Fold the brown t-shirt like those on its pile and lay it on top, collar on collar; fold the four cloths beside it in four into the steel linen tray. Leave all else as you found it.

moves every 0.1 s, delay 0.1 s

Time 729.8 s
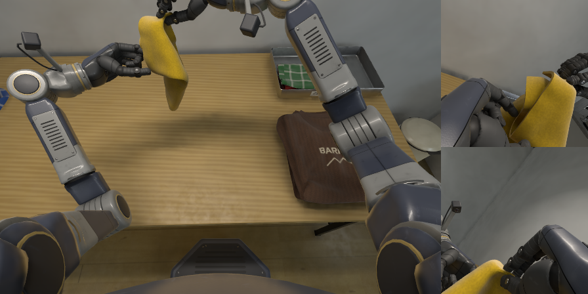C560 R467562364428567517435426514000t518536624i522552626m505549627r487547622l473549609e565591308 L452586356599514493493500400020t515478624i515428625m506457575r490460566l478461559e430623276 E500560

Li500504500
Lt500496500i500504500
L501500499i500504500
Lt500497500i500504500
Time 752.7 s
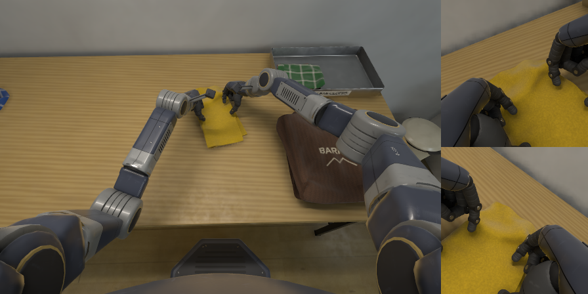C560 R503661387472595488454498589027t515517624i515576625m506543574r490540566l479539560e568592306 L478661379530595505512502401027t515482624i515424626m506457575r490460566l478461559e436623277 E500560

R500509499499500499500 L499510500
R500508500 L499510500
R500506500 L500507500
R500506499 L500505499499500500500
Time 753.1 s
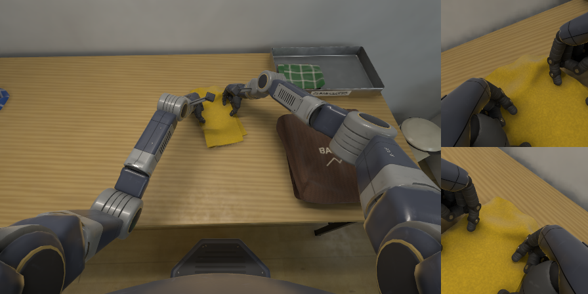C560 R503664388473595487454499589027t515517624i515575625m506543574r490540566l479539560e565593307 L478664380531595506512502401027t516483624i515424626m506457575r490460566l478461559e437623277 E500560

Ri499502500 L500505499
L500505500
R500505499 Lt499501501
Ri499502501
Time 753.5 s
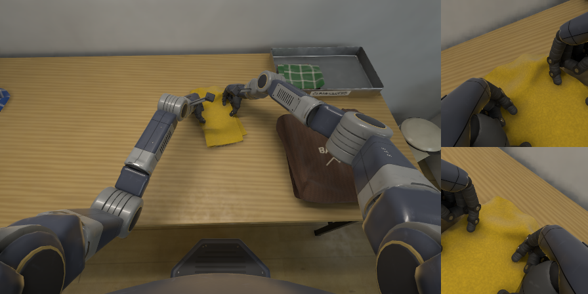C560 R503665389473595487454499589027t516517624i515575625m506543574r490540566l479539560e564593308 L478665381531595505512501401027t516483624i515424625m506457575r490460566l478461559e437623279 E500560

Rt499504500i499498500 Lt499496501i499504500
Rt499505500i499496500 Lt499495500i499505500
Ri500495500 Lt500494500i500505500
Rt499505500 Lt499493500i500506500
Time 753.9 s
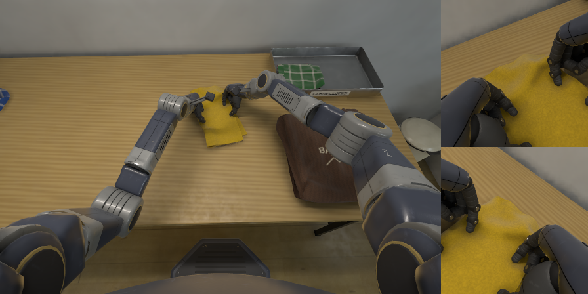C560 R503665389473595487454499589025t516518624i515574625m506543574r490540566l479539560e564593308 L478665381531595505512501401025t516482625i515427626m507457575r490460566l478461559e437622279 E500560

Rt499505500i500495500 Li500506500
Ri500495500 Lt499493500i500506500
Rt499500500i500495500 Lt499492499i500507499
Ri500494500 Lt499492499i501507499
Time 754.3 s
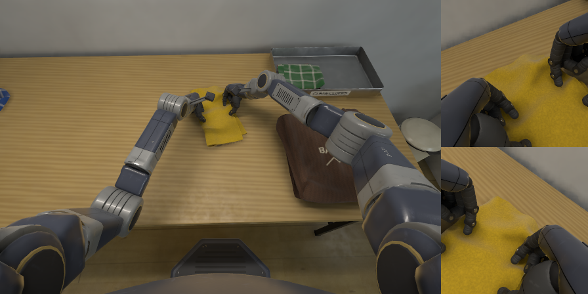C560 R503665389472595487454499589022t516520625i515571626m506543574r490540566l479539560e564593308 L478665381531595505512501401017t516477625i515432626m507457575r490460566l478461559e437622279 E500560

Ri500494500 Lt499492499i501507500
Ri500494500
Ri500493500 Lt498494500i500505500
Ri500492499 Lt498495500i500507500
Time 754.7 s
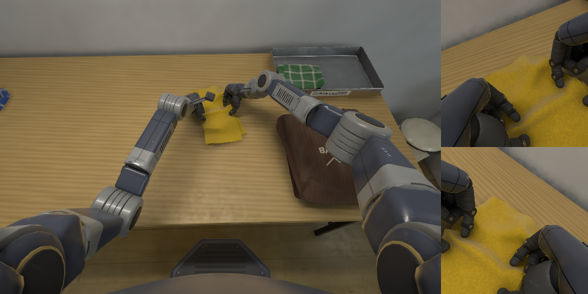C560 R502664389472595487454499589021t516519624i516566626m506543574r490540566l479539560e564593308 L478665381531595505512501401009t517471625i516438626m507457575r490460566l478461559e437622279 E500560

Ri500492499 Lt498494499i500507499
Ri500492499 L499505498t499492499i501508499
Li501509499
Ri500494500 Lt499494498i501507498m500500499
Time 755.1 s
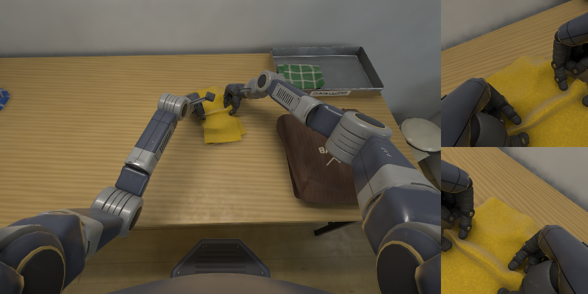C560 R502665389472595487454499589017t516519624i516559626m506543574r490540566l479539560e564593308 L478665381531595505512501401004t517469625i516442627m507457575r490460566l478461559e437622279 E500560

Ri501494500 Lt499486496i502515495m500500497r500500498l501499498
Ri501494500 Lt500479493i504521491r500500497
Ri501493499 Lt500478493i503520492m500500497l501499497
Ri501493498 Lt500477493i503518492m500500497r500500497
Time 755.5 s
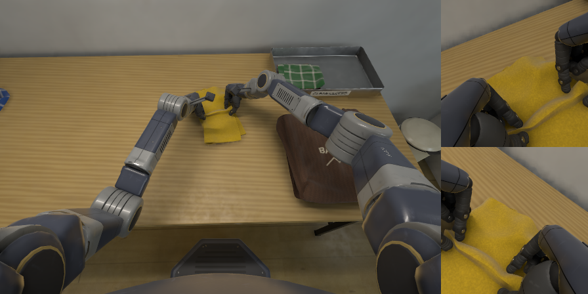C560 R502665389472595487454499589014t516519624i517554626m506543574r490540566l479539560e564593307 L478665381531595505512502401001t517468625i517448626m507457571r490460563l479461557e437622279 E500560

Rt499506499 Lt500477493i503519492m500500497r500500497l500500498
Rt500512498i502490496m500500498r500500498l500500498 Lm500500497l500500498
Rt500518496i502486494m500500497r500500497 Lm500500497r500500497l500500498
Rt500519496i502485493m500500497l500500497 Lm500500497l500499498
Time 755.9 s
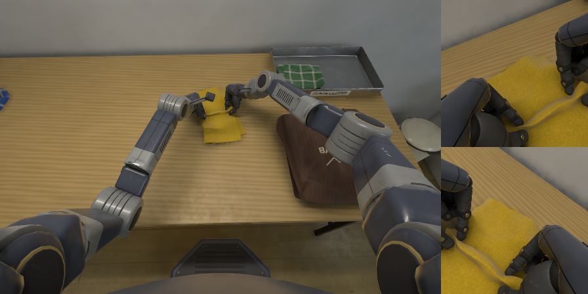C560 R502665389473595487454499589007t517523624i518548624m506544573r490540565l479539558e564593308 L478665381531595505512501401000t517466625i517446626m507457568r490460560l479460555e436623279 E500560

Rm500500497r500500497 Lm500500497r500499497l500499498
Ri502485494m500500497r500500497l501500498 Lm500500497l500499498
R500501499m500500497l501501498e501498501 L498502498m500499498r500499498l500499498
R500497499t500517496i502485493m500500497r500500497l501501498e504496501 L498498498500500501500m500499498r500499498
